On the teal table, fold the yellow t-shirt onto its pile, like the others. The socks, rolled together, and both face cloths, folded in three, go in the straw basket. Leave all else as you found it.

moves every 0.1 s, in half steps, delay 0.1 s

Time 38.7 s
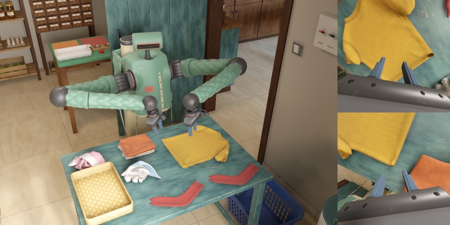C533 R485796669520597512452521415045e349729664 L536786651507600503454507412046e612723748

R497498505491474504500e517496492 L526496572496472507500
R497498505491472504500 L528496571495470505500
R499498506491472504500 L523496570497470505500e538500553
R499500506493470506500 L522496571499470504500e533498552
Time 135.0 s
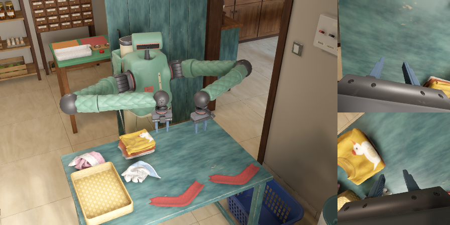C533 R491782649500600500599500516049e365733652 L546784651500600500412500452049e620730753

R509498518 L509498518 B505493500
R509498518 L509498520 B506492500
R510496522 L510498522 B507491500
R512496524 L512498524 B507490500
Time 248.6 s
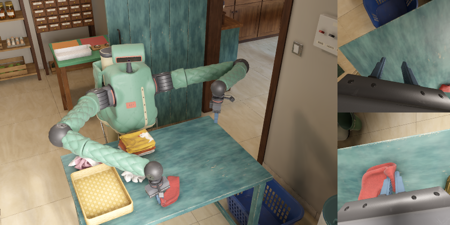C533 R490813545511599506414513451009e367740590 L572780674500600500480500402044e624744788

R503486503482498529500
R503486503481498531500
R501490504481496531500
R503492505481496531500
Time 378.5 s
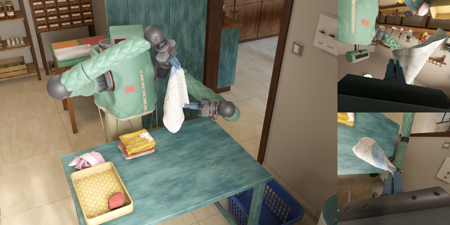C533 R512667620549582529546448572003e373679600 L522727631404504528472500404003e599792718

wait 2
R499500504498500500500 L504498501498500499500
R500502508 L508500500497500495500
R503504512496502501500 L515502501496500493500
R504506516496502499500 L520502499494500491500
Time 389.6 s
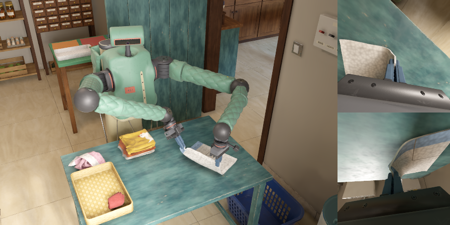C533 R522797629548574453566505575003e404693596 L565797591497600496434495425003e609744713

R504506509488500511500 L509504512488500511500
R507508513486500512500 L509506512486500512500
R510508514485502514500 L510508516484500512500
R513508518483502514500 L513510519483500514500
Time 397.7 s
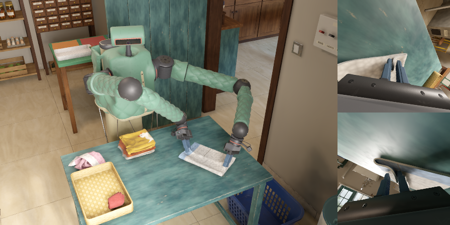C533 R529812638523562425555555563021e451691614 L578812605464584459445446437021e621764752

R497496503500500500504 L496496501500500498505
R497496505 L499494502
R498494507 L501490506
R497488513 L507484511
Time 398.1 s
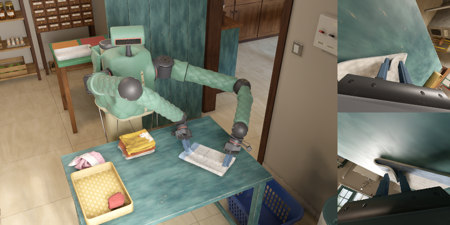C533 R529812638523562425555555563025e451690614 L578811605464584459444446437026e621764752

R495484520500500500504 L510478514500500500503
R494480526 L513474518
R496480526 L513474518
R494480524 L513474518
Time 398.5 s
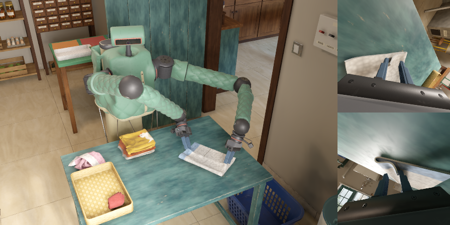C533 R529808643523562425555555563029e452688616 L581807609464584459444446437029e622762756

R492480525500500500503 L513472518500500500504
R496480524 L511476518
R501482520502502500500 L511482518
R504486517506502501500 L510488516503500497500
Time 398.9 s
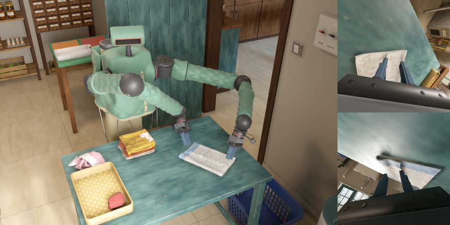C533 R528805647523562425555555563032e453687617 L583803612464584459444446437033e623761759

R510486516513502501504 L508490517505500495503e501490496
R516488517521504501500 L506490515508500492500
R519488518528506504500 L506492515512500489500
R521490519532506505500 L504492516515500486500
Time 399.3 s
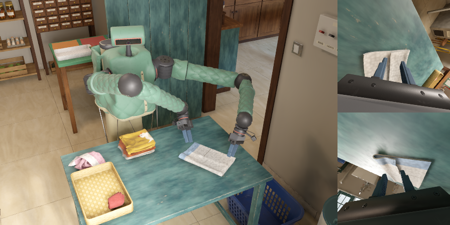C533 R531803650521571432556548567036e451687616 L586802615468587463442451435036e624758760

R523490519534508506503 L504494517517500486503
R524490521536508505500 L504492516517500486500
R526490520536508505500 L504494516517500486500
R523492517536508505500 L504494516517500484500
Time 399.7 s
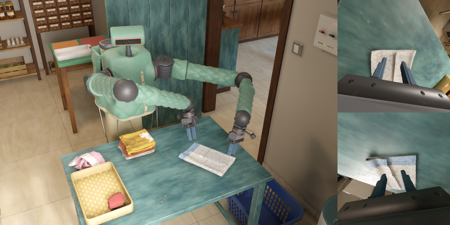C533 R536801655514586451558533574039e446691611 L587801618477594474438465430039e624754757

R521494518534508506500e490542478 L506494515517500486500
R518496516530508505500 L506496515515500486500
R518498516526506506500 L505496513512500489500
R514502515522504505500 L505502513510500489500
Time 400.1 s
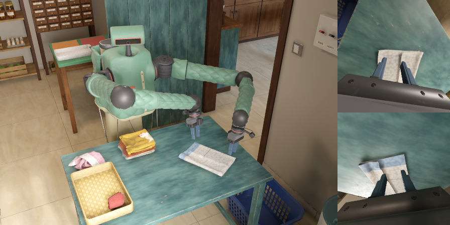C533 R541801658507596472562518577039e443697606 L589801621486598484435479427039e623751753

R514504515519504503500 L507504513510500491500
R512508514517504504500 L507506513510500491500
R511510512517504504500 L507508513510500491500
R511514510517504502500 L507512513510500491500
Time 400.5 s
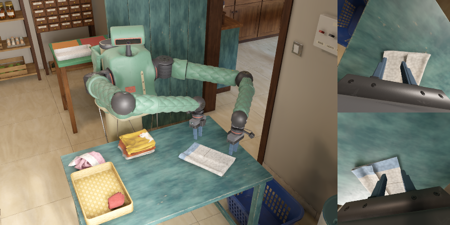C533 R544803661503599486563509577039e443704604 L591803624493599492434489425039e623750752

R509516510515504502500 L507514511508500492500
R506518509513504503500 L507514511508500492500
R506516509511504502500 L506512509507500494500
R504512507508502500500 L503510505505500495500
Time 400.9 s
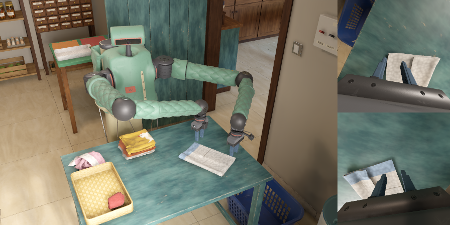C533 R547806662500600496566503575039e443712602 L593806626498600498434497425039e623750750

R501508506506502501500 L501506504
L499502502
L499498502
hold
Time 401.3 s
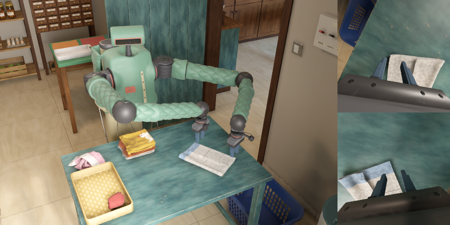C533 R547808663500600500567500575039e444715602 L593808626500600500434500425039e623750750

hold
R496500499498496500500 L495498503498498500500e498502492
R491502496497492503500 L493502506497494503500e500502500
R484506496495488503500 L490506509495488503500
R482508494493488506500 L488508511493486506500
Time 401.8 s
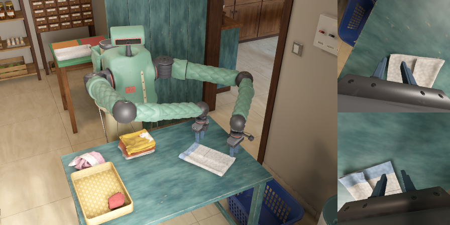C533 R547809663499600499564502576039e444715602 L593808627499600498435498424039e623750751

R484512494493488506500 L488510511493488506500
R487512497495490505500 L492510508495490503500
R489512498495494503500e514502507 L493512504497494503500
R493512498 L494514501497498503500
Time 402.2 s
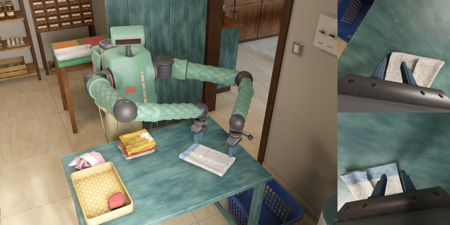C533 R544812662495600494558507581039e444715602 L591811629496600494442493419039e624751755

R498512499496498501500 L496512501497500503500
R498512500 L498512500
R498508500498500500500 L498508500
R496506501 L498506500
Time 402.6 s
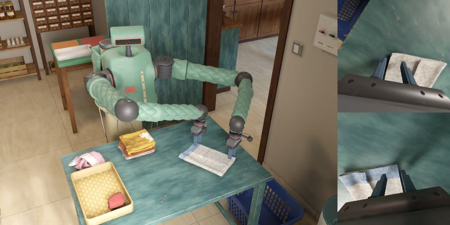C533 R543815661494599492556510582039e446714603 L591814629494599492443490418039e624753756

R496502501
hold
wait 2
R498498500 L496498501
R498502500 L496502501
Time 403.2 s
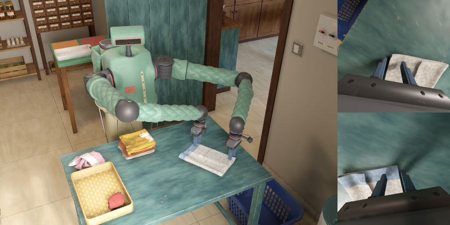C533 R543816661494599491556510582039e447715603 L591816629494599492443490418039e624754756

hold
R496502501500500500495 L498502499498500500495
R496502499 L497502497
R495502497500500500490 L495502497500500500491
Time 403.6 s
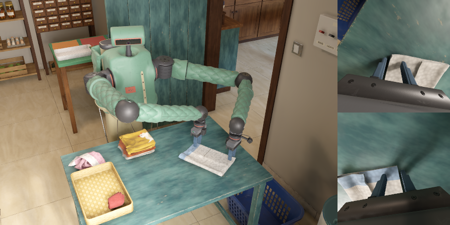C533 R543817661494599491556510582039e447715603 L591816628494599491443489418039e624754756

R495502495 L493500498
R495502495500500500494 L495500497500500500494
R494502493 L495500497
R495500495500500500497 L495502495500500500496
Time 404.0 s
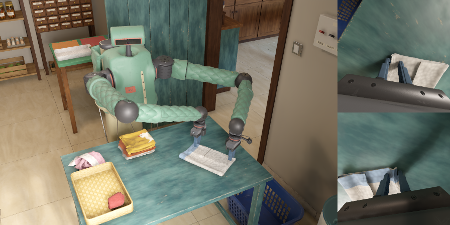C533 R543817661494599492556510582023e446716603 L590817628494599491443489418024e623755755

R493500496 L495502495
R493502498500500500495 L495500495500500500495
R495502497 L495500495
R495502497500500500497 L493500496500500498496
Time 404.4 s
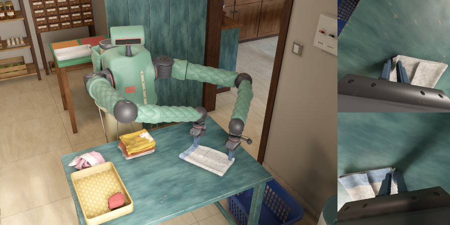C533 R542817659494599492556510582015e445716602 L590817627494599491444489418015e623755754

R495502495 L493500496
R495500495500500500497 L495502497500500500497
R493500496 L495502497
R493502498500500500497 L495500497502500500497
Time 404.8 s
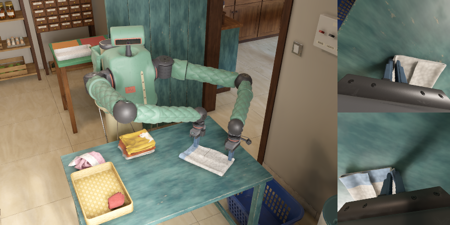C533 R542817658494599492557510582009e444716602 L589817626494599491444489418008e623755753

R495502497 L495500495
R495502497
L496500499
R496500499 L496502499
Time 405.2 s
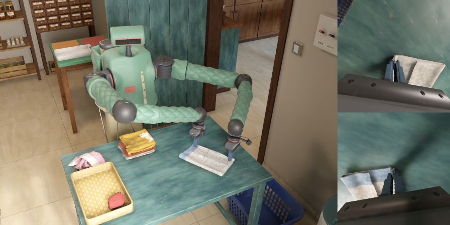C533 R541817658494599492557510582006e444716602 L588817625494599492444490418005e623755752

L496500499500500500490
R496502499500500500490
hold
R498500500
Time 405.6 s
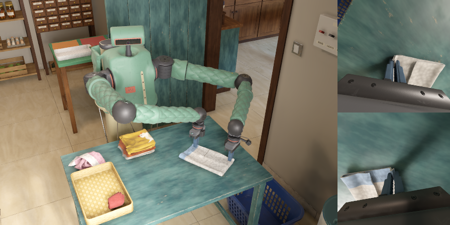C533 R541817658494599492557510582006e443716602 L588817625494599492444490418005e623755752

L498502500
hold
R496502501
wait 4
R498494500 L496494501
R498488499 L496486501
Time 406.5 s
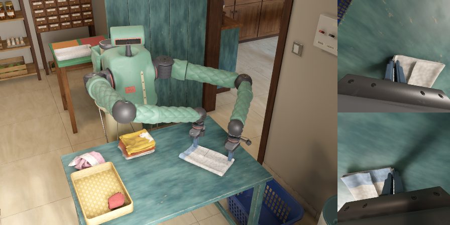C533 R541817658494599491557511582005e443716602 L588817625494599492444489418005e623755752

R495482497501500498500 L496480499501500498500
R493476498503500497500 L495474497503500497500
R493472496505500497500 L490472494505500495500
R492472494507500494500 L490470492507500494500
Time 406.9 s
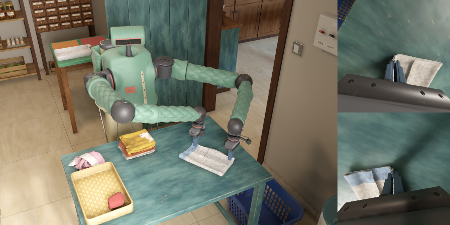C533 R540814657495600493557509582004e441715601 L588814624495600493444491418005e623754751

R489472490509500494500 L489470490509500494500
R488474486509500494500 L491472488509500494500
R486474485510500491500 L486474485512500491500
R485472481514500490500 L483472481514500490500
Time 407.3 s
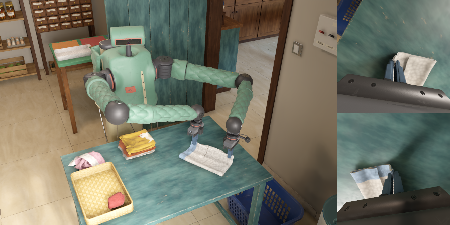C533 R539809655498600498557502582004e434714598 L586809622499600498443498418005e621751745

R482474478518500487500 L480472478516500488500
R480478476518500487500 L480476476518500487500
R480484476518500487500 L481482474518500487500e471484423
R480492476518500487500 L482490476518500487500e471486425
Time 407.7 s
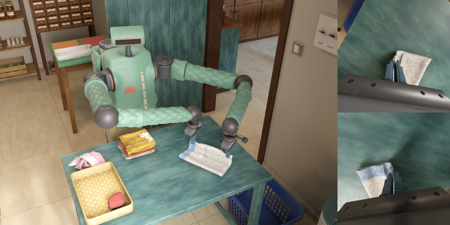C533 R536804650506599509557489582004e422718593 L583804618506599509444511418005e618748734

R480498476519500487500e444546483 L482498478517500486500
R480504476519500487500e438552482 L480502476519500485500
R481498474519500485500 L477498473521500485500e460478421
R478508479521500485500 L478506477521500485500e458468420
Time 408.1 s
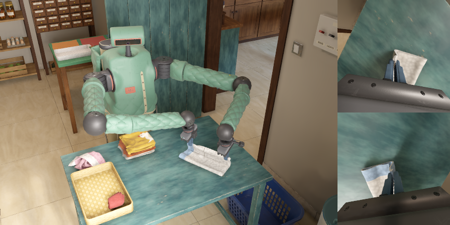C533 R532803645515596522555474579004e408724589 L580804612515596522446526420005e613744720

R480508478521500485500 L482506478519500487500
R485506481519500487500 L485504481518500487500
R488516484518500487500e475544498 L486516487518500487500e452458429
R488518486518500487500e462560497 L488516486518500487500e447440428
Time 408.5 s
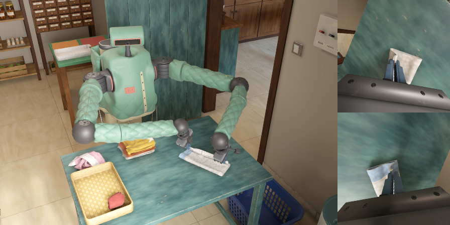C533 R528806640525590537551455574004e394736586 L576806607525590537449544426004e603736704

R489516488516500488500e467566498 L490512486514500488500e451462436
R488520493512500491500e473566500 L489520490512500491500e458496446
R495510495509500494500e486542501 L494512493511502493500e465496459
R496510499507500496500 L496508499507500496500e471498466
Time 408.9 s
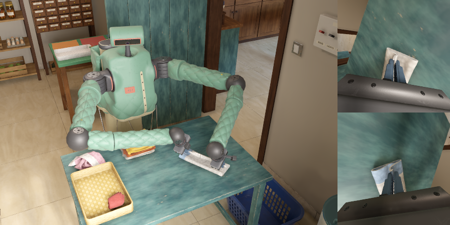C533 R527810637531584545547446569004e388744586 L574810604531584545453554431004e597729696

R498504500503500497500 L499502502503500497500e480502476
hold
hold
hold
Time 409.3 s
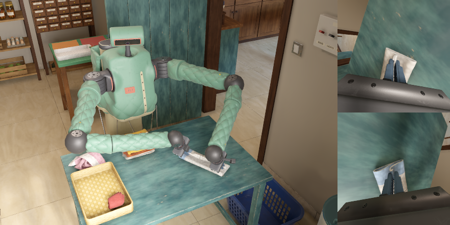C533 R526811636532582547546443567004e386748586 L574811604533582547454558433004e595727693

hold
hold
R500498502
L500498502
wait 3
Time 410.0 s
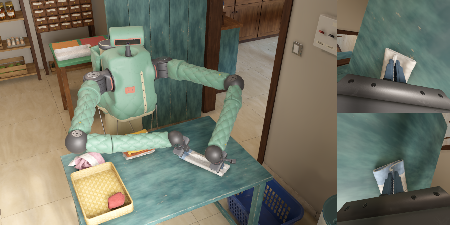C533 R526811636532582547547443568004e386748586 L574811604533582547454557433004e595727693

R499498502500500500508 L498496500500500500508e488506486
R498496500498500500510 L498496500498500500510e486496483
R498496499498500500506 L498496499496500501506
R496496499497500503506 L496496499497500503506
R495496497495500503500 L495494497495500503500
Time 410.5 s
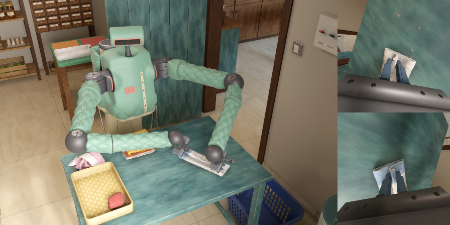C533 R526811636532583546547444568010e386747586 L574811604532583546453556432014e594725693

R495494495493500504523 L495494495495500503518
R492492492493500506500 L494492493493500506500
R492490492491500506510 L492490492491500506510
R491490490489500507500 L491488490489500507500
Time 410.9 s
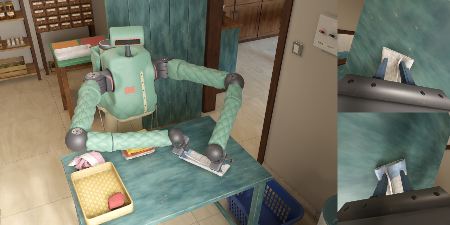C533 R525811635529585543548448570033e387744586 L573811602530585543452552430033e595725694

R492488492487500507500 L490488492487500507500
R494484493488502509500 L495484495487498507500
R495482497488504511500 L497482497485496508503
R496476499489506513500 L497476497485494508500
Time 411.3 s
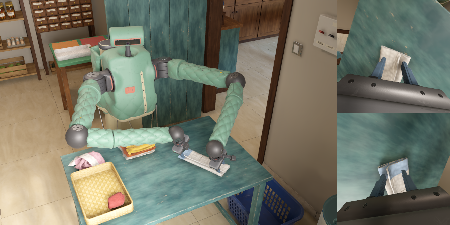C533 R524809633525590536551456574043e388738586 L571809600525590536450544426043e597725697

R496474501489510513503e530462503 L498476499483490506500
R498476499489514513500e528460504 L498476499483486504500
R498478499489516513500 L498478499483484504500
R496484501491516513500 L498484500487482505500e506504509
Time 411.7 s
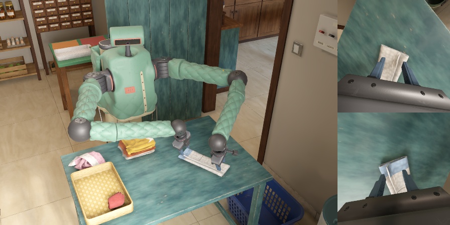C533 R523804632519595527560467573046e393729586 L571804599519595526453532418046e601724702

R499488502491518513500 L500488502487482507500
R499494504490522511500 L499492502487480507500
R499492504490524511500 L501494504487476505500
R498492507490526511500 L501492504487472505500
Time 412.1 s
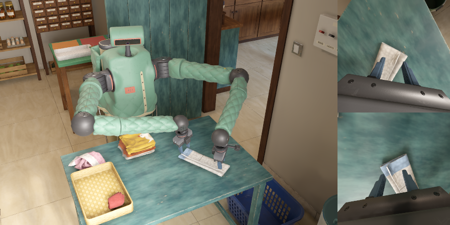C533 R523802632513598517574479564046e399720588 L571802599511598518466521408046e605724709

R498492507490528511500 L503492503489472505500
R498494509490530509500 L503492505489470507500
R498494511492532508500e531476509 L503494503489468507500e509512510
R498494509491532506500 L503494505491466506500
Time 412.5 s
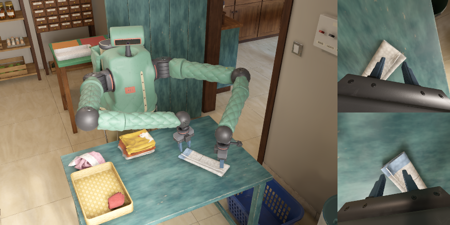C533 R523802634509599509585488551046e403715589 L572801600505599512482513402046e608725713

R498494507491534506500 L503494505493466506500
R498496507491534504500 L503496505493466506500
R498496507492534502500 L503496503495466505500
R498496509494532499500 L501496504497466505500
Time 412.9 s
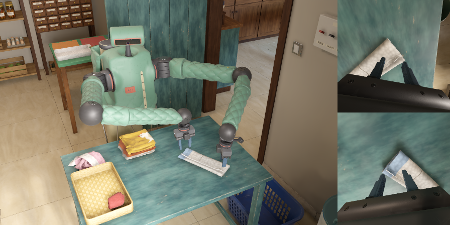C533 R523801635505600501596495529046e407709591 L573801601498600507507507400046e611726718

R499496506495532497500 L501496504497468503500e499506496
R499496506495532497500 L501496504499468502500
R499498504495532495500e513498503 L501496504501468504500
R499500504497532495500 L501500504503468503500
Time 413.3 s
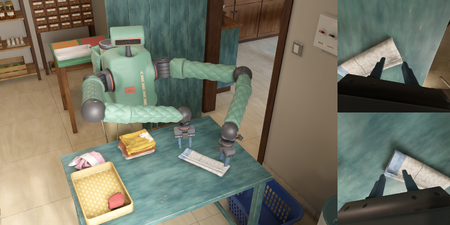C533 R524801636506600495600494504046e410706593 L574801601493600504533506406046e612726721

R499502504499532494500 L503502503503470503500
R497504505499530494500 L500502502505470503500
R497504505498530492500 L500502502505468505500
R499504504498530492500e506502501 L499504502507468504500
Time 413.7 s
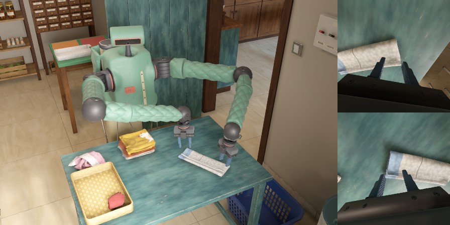C533 R524802637509599492598490481046e410706593 L575802602490599505553509416046e613728721

R499506504500532492500 L499506504509468504500
R499506504500532490500 L499506504509470502500e491508480
R499506502502530489500 L501506504509470502500
R499506502502526491500 L499504502509472502500
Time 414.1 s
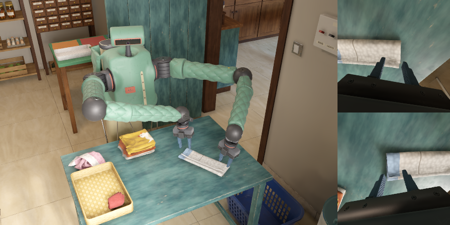C533 R524804638512599489591485462046e410705593 L575804602486599507568515428046e612728721

R499506502502524491500 L499504502509476502500
R499504502502518493500 L499502502508484500500
R499500502501512496500 L499500502506490501500
hold
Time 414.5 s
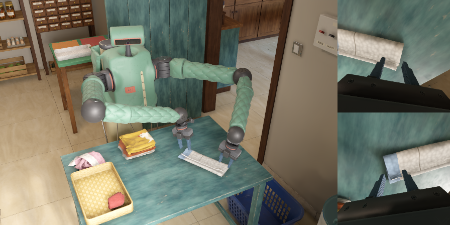C533 R524805638516598488582480446046e409707592 L576805603483598511579520442046e612729719

L498496500500498500500
hold
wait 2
R496498501
R496498499 L496496501
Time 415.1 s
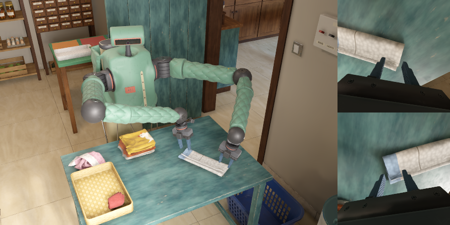C533 R524805638517598488581480445046e409707592 L576805603483598512581521445046e612729719

hold
hold
hold
R497502503500500498500 L498500500
R497506503499500496497 L498506500500500502497
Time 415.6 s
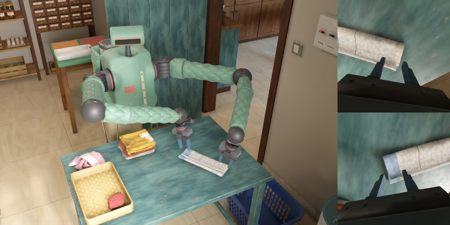C533 R524805638517598488581479445046e409707592 L576805603483598512581521445046e612729719

R497512503499500496500 L499512502502500501500
R497516503499500496500 L499516502503500503500
R497518505497500497500 L497518503e491514482
R497518505 L497518503500500502500
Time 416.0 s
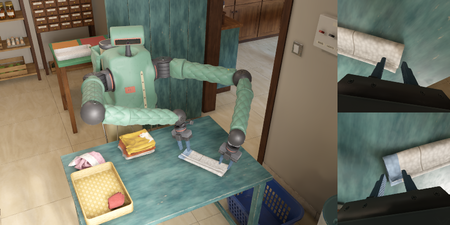C533 R524809638519597487580477445043e409709591 L576809603481597513580523445043e612731718

R497518503 L497514503
R498516500 L499516502
R498516500 L498516500
R498514500 L496514501
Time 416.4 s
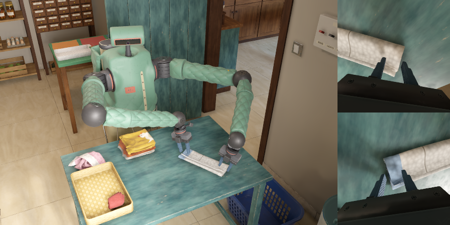C533 R524813638520597486580476445043e410712591 L576813603480597513580524445043e612732718

R498510500 L496510501
R498504500e508510500 L496504501
R498500500e506506501
L499498502
